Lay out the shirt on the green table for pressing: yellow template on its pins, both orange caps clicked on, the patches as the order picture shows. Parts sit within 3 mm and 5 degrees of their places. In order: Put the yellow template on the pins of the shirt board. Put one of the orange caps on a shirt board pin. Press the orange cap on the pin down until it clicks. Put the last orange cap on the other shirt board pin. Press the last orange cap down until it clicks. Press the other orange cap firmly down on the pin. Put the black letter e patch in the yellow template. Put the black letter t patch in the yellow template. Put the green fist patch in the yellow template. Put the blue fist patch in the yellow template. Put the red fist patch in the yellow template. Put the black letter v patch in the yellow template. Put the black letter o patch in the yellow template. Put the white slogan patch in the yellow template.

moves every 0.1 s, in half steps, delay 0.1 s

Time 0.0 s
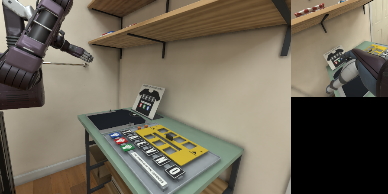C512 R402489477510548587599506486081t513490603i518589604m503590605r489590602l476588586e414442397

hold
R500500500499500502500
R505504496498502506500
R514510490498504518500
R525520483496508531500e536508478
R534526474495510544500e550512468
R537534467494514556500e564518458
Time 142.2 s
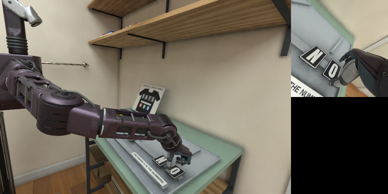C512 R533585360500600500580500560041t512503605i512576605m506537562r492533555l482533550e452528328

hold
hold
hold
R497510501499502502500t500496500i500504500
R497520501
R497522501
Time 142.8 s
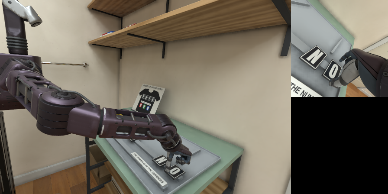C512 R533586361500600499581501559043t512501605i512577605m506537562r492533555l482533550e453528329

R497516501
hold
hold
hold
Rt500510500i500495500
hold
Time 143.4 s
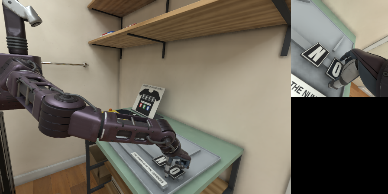C512 R533589361499600499581501559046t512499605i512579605m506537562r492533555l482533550e453529329

Rt500504500i500495500
Rt500499500i500498500
Rt500503500i500492500m500500499r500500499
Rt501510500i501489500m500500497r500500497l501500498
R497488501t501513500i501488500
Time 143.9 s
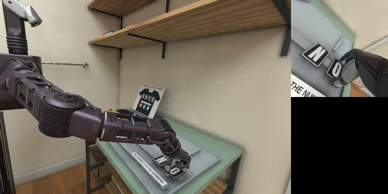C512 R533589361499600499581501559039t512504605i512574605m506537562r492534555l482533550e453529329

R497470501t501515499i501488500m500500497
R490452515i501488500m500500497r500500498l501500498
R476444544i501487500r500500498
R458452571t500511500m500500497r500500498l500500498
R447468590e494478487
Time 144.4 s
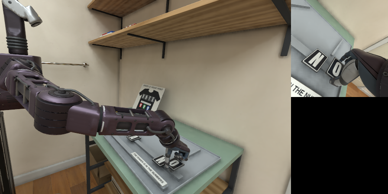C512 R530580366500600499581501559035t513507604i513574605m506537557r492533551l483533547e451525325

R441486600m500500497r500500498l500500498
R440494604
R440498604502500501500t501513499r499501498l500501498
R440500604m500501499
R439500603
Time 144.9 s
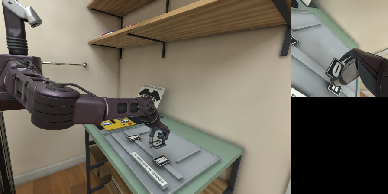C512 R515577391500600499581501559036t512506605i513572605m506537554r492534549l482534544e453525328

R438500605
R438500605r500501499l500501499
R440500604
R440498604
R440498604500498500500
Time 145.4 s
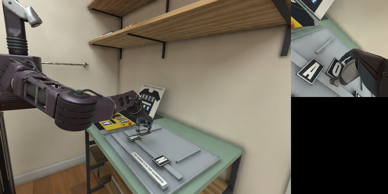C512 R499577417499600500581501559036t513507605i513573605m506538553r492535548l482535543e459531341

R440498602e523518578
R440500602e521514584
R439498603e522498589
R439500603e522482596
R440498602e519466601
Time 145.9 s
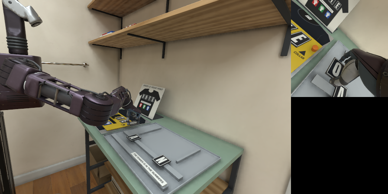C512 R482577446499600499580501560036t513507605i513573605m506538553r492535547l482535543e465532364

R439498603e513458607
R439498603e504454613
R440498602e495450612
R440498602e484450614
R440498602e473452614
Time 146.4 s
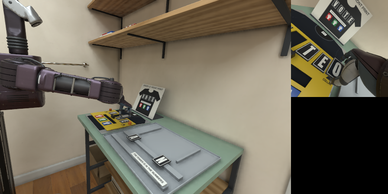C512 R468577469499600499580501560036t513507605i513573605m506538553r492535547l482535543e465521393

R439498603e461474609
R439500603e451494607
R443510597
R447524587
R460534564e450544561
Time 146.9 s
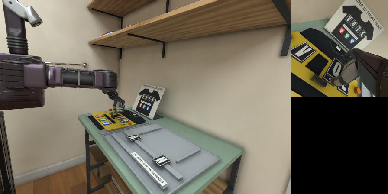C512 R454579495499600499580501560036t513507605i513573605m506538553r492535547l482535543e452520419

R477542535e468556527
R493536510e486548503
R498520499
hold
hold
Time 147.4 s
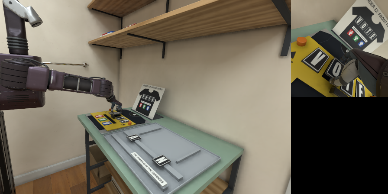C512 R449586501499600499580501560036t513507605i513573605m506538553r492535547l482535543e447528422

Rt502512499m500500499r500501499
hold
hold
R499500497
hold
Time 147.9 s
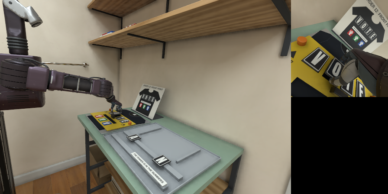C512 R449586501499600499580501560036t514507604i513573605m506538552r492536547l482535543e447528422

hold
hold
R499500497501496498500
R498502496502494497500e505512489
R498506496t499512499e502518489
R498508499e497520498
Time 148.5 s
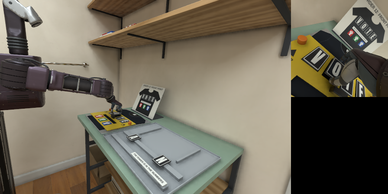C512 R450587501501600500579499562036t514507604i513573605m506538552r492536547l482535543e448530420

R499508502
R497506501
hold
hold
hold
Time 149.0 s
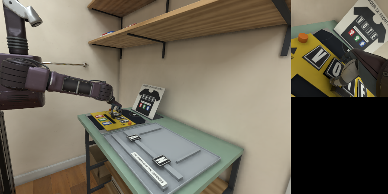C512 R450589501501600500578499562036t513507604i513573605m506538552r492536547l482535543e447532420

Rt500506500i500494500
Rt501500500i500499500
Rt500498500i500502500
Rt500496500i500504500
Rt500493500i500507500m500499502r500500501l500500501
Ri500506500m500499506r500498505l501498502
Rt500496500i500503500m500499507r500499504l500498504
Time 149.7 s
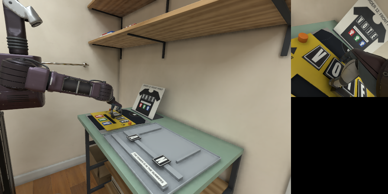C512 R450589501501600500579499562046t513499604i513580605m506537554r492535548l482535544e447532420

Rt500499500m500500507r500499503l500499503
Rt500501500i500499500r500500502l500500502
R498496499i500499500m500500503l500501503
R498486499r500500502
R498472499l500500501
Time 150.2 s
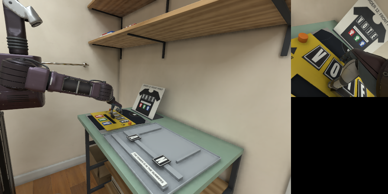C512 R450588500501600500579499562046t513499604i513580605m506536562r492534552l482534548e448532420

R497456501r500500502l500500501e508470503
R497446501e509454504
R498452499r500500502e509458501
R498474499l501499501e504478501
Re501492503
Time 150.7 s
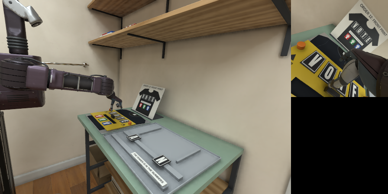C512 R450578500501600500578499562046t513499604i513580605m506536562r492534555l482534549e450524420

hold
hold
hold
Rt500499500i501502500m499500504
Rt500496500i503505500m499503519
Rt500493500i506508500m499521536
